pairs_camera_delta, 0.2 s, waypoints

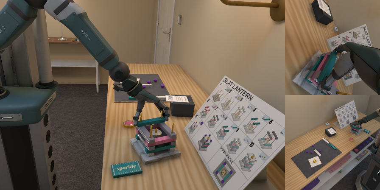R 36 103 892, 11 99 11, 91 -15 40, 96, tips 16 -21 118, 21 112 121, 4 110 123. Base. Camera 545, 5 -92 -39

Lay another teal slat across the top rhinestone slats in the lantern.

position x=+0 y=+0 z=+0 rotation rx=+0.1 ry=-0.1 rz=+0.0 thumb thumb_x=+0 thumb_y=+1 thumb_z=+0 index index_x=+0 index_y=+0 index_z=+1 middle middle_x=+0 middle_y=+0 middle_z=+1 | base forward=+0 left=+0 turn_left=+0.0
